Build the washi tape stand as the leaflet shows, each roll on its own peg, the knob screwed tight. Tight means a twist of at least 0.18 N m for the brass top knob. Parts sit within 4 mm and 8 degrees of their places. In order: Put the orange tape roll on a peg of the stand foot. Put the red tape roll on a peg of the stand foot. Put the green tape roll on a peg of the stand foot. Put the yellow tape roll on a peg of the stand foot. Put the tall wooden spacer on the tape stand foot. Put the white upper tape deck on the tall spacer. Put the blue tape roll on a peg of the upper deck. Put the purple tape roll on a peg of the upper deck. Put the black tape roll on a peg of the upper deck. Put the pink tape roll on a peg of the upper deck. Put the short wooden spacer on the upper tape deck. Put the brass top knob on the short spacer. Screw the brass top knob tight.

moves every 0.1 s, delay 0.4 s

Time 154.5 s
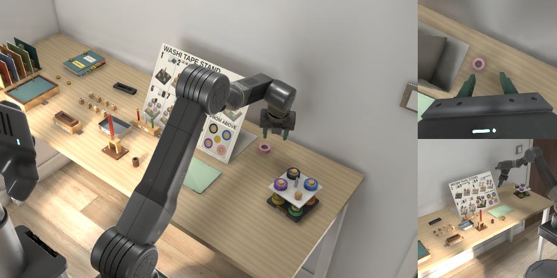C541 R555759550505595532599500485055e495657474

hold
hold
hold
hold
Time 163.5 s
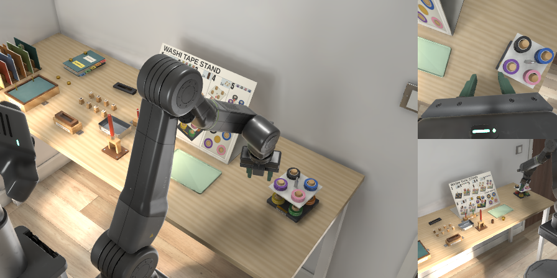C541 R536752496507596527597499477048e478630440

R443504523495500502495
R443504522495500502500
R444504522496499501500
R444504522496500501500
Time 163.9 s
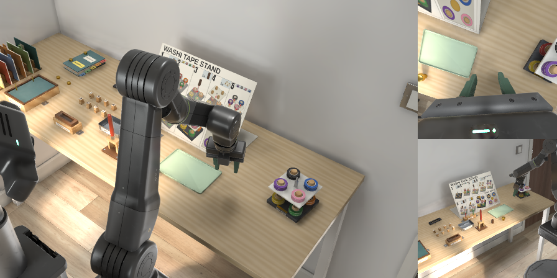C541 R512754506506598521597499477048e468629444

R444504522496500502500
R444504522496500502500
R444504523496500502496
R444504523495500502500
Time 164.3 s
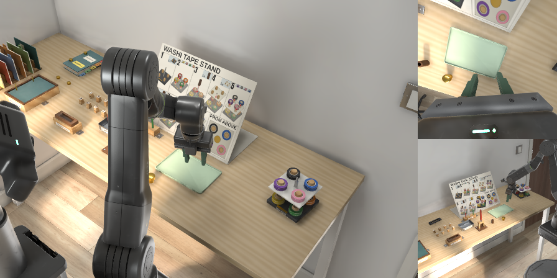C541 R487756516504599514597499477043e458631450

R445504522495500502495
R448508520496500502500
R454513518497500502500
R472520511498500501500
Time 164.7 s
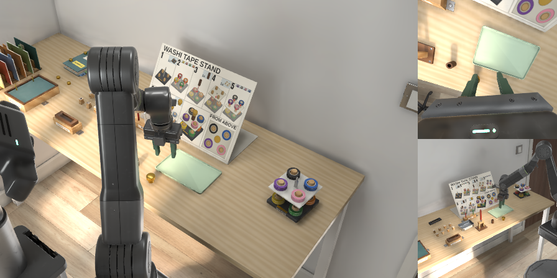C541 R463758526503600507597499477043e448634457

R489524504
R499516500
R501505499
hold
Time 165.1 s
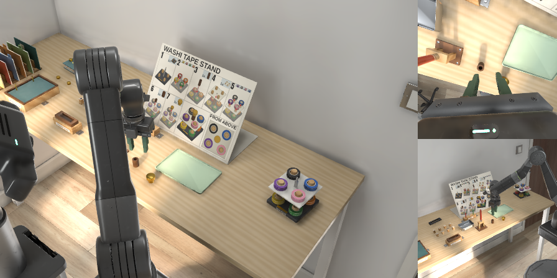C541 R440762535501600501597499477038e438640467

hold
hold
hold
R501499499
